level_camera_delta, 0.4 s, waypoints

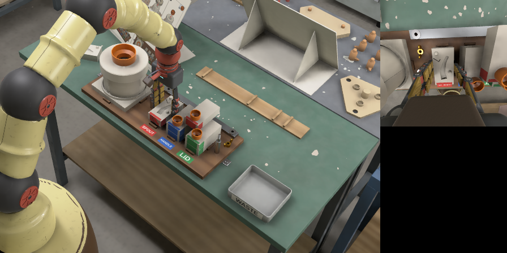R -2 1268 1206, 0 100 0, 76 0 -65, 55. Camera 1316, 5 75 66, 100 -6 0

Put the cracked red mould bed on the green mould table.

R535420494500523500490
